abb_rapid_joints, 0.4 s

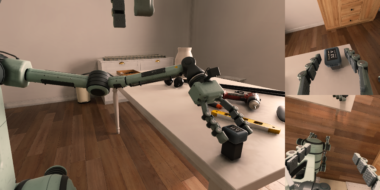R joints 156 40 -122 95 -42 103 -134, 438 -200 324, 0 0 -100, 0 -100 0, 116. L joints 75 -7 -47 38 -90 72 121, 700 -216 70, -1 -81 -59, -100 1 0, 71. Torso joints 229. Camera 354 -470 286, 34 89 -29, 93 -37 -2
T_ROB_R: MoveAbsJ [156.0,40.1,-121.7,94.9,-42.3,103.1,-133.8], vmax, fine, tool0;
T_ROB_R: g_MoveTo 116.0;
T_ROB_L: MoveAbsJ [75.3,-7.2,-46.9,37.7,-89.9,72.3,121.1], vmax, fine, tool0;
T_ROB_L: g_MoveTo 71.3;
Set_torso [229.3];

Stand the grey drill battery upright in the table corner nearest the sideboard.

T_ROB_L: MoveAbsJ [77.1,-3.0,-46.2,42.9,-88.7,75.8,124.7], vmax, fine, tool0;
T_ROB_L: g_MoveTo 116.0;
